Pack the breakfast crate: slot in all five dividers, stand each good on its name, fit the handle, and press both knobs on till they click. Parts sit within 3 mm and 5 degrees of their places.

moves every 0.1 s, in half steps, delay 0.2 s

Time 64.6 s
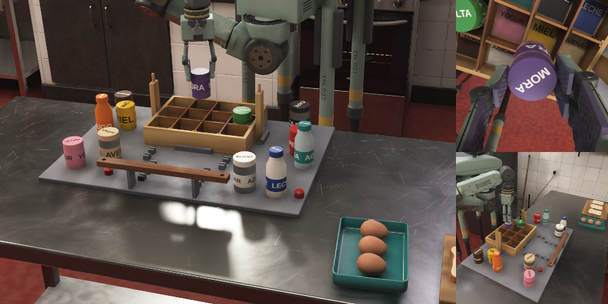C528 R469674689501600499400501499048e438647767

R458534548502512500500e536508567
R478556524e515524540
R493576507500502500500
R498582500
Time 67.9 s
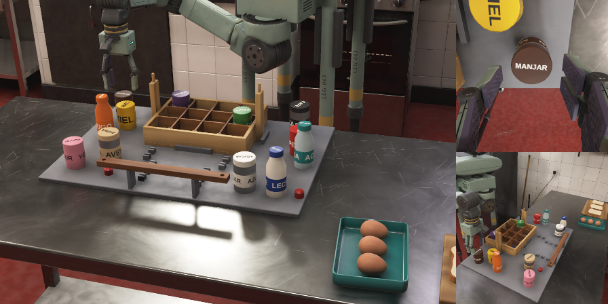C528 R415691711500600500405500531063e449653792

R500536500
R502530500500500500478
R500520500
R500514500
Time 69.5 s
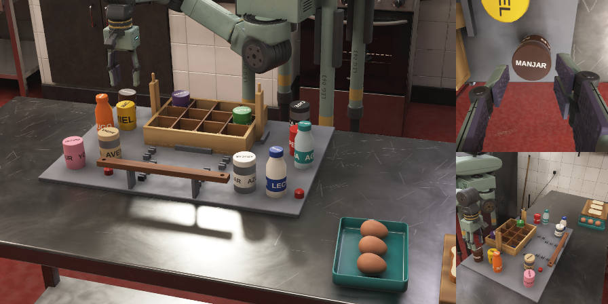C528 R419687713499600500405499531049e450652794

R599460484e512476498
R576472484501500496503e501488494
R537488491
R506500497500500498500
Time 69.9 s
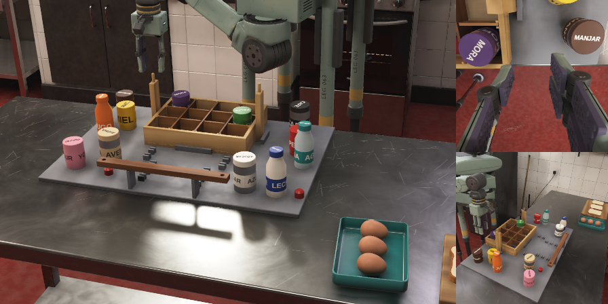C528 R440677712499600500405499530039e455645796

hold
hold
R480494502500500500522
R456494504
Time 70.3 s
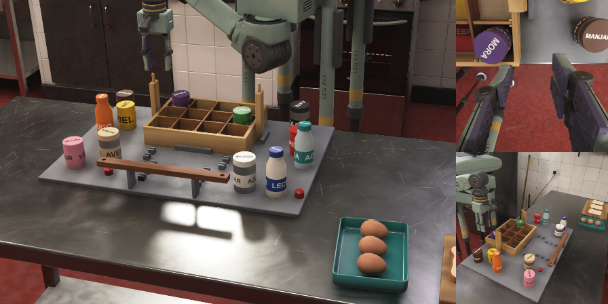C528 R442677711500600500405500531041e455645796

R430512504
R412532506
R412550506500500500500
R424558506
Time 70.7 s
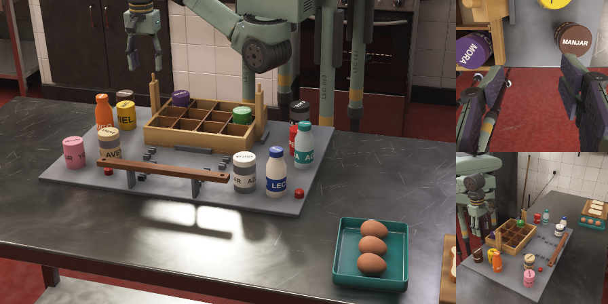C528 R430678712500600500405500531063e453646794

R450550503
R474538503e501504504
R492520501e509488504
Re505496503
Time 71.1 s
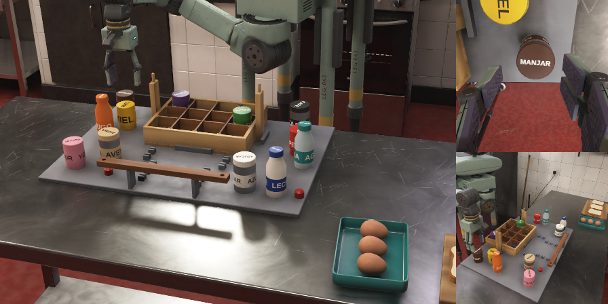C528 R417689712501600500405501531064e449654793

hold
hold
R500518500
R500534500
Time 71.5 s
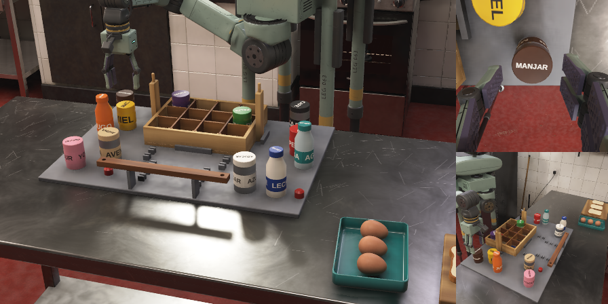C528 R416691713500600500405500531064e450653793

R500538500
R500530500500500500478
R500520500
R500514500
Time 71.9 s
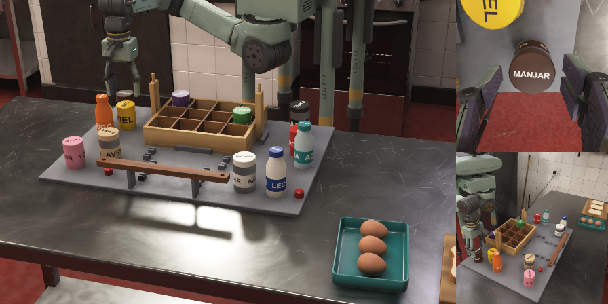C528 R416697713500600500405500531064e449655794

hold
hold
hold
hold
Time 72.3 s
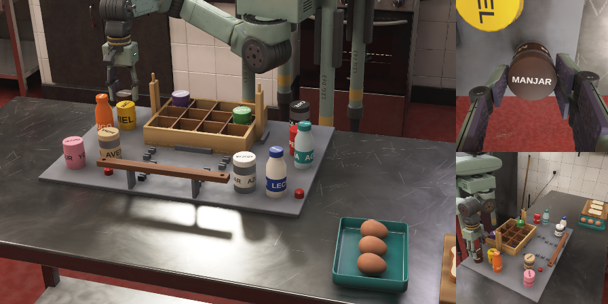C528 R416699713500600500405500531049e449657795

hold
R500478500500500500490
R502456500
R511442506
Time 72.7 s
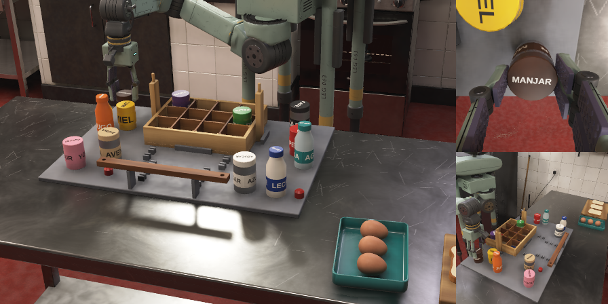C528 R416699713500600500405500531048e449657795

R526438512
R555440510
R582450502
R596454493
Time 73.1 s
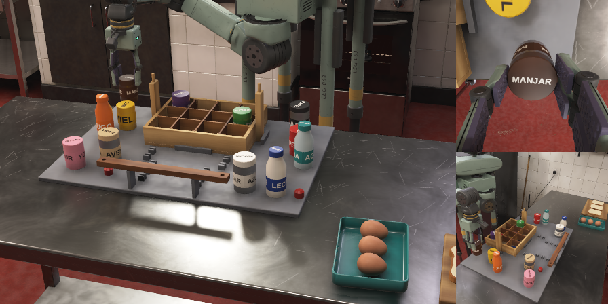C528 R420687714499600500405500531048e451652795

R599456484e514474499
R601464476e500482490
R600478470e486492480
R602488466e476496470
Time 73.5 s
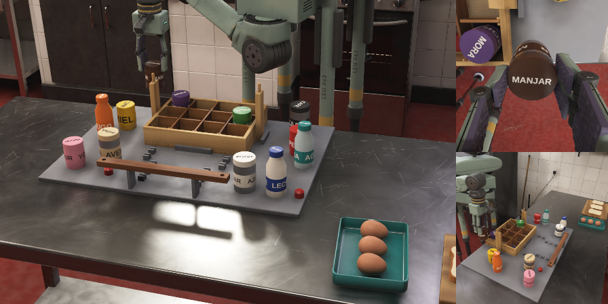C528 R441677712499600500405499531048e456645797

R601492462e470496459
R600492460e462496446
R600492458e457492432
R600492458e450496413
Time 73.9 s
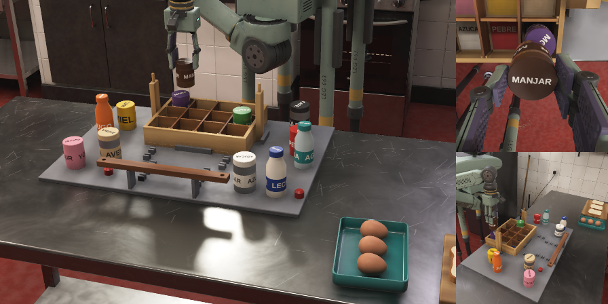C528 R463674705499600500405499531048e452643791

R602494455e454490403
R600494456e466482398
R600494458e477476392
R589504464e486478401
